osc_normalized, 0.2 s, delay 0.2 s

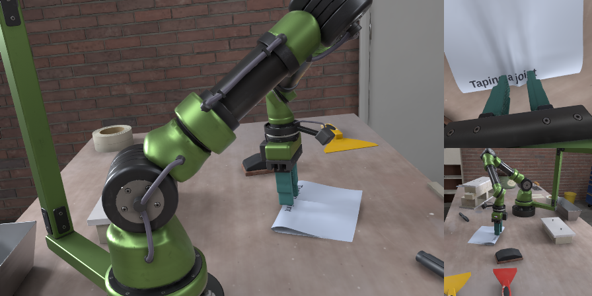R 382 74 30, 2 -4 -100, -93 -38 0, 31. Camera -258 -422 424, 65 69 -33, 70 -71 -10

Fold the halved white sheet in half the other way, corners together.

[0.000, -0.007, 0.034, -0.193, -0.078, 0.002, -0.87]
